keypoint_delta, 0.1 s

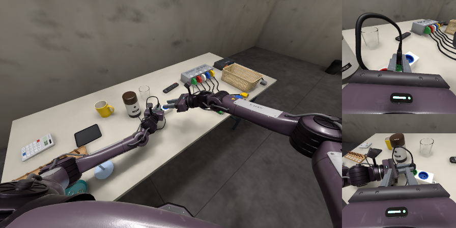R -18 458 490, -86 42 30, 38 12 92, 36. L -83 545 558, 14 27 95, 99 -1 -14, 13. Camera 633, 0 74 67, 100 0 0

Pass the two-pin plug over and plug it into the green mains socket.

R500500500500500500500500500 L499507500488500502514500499
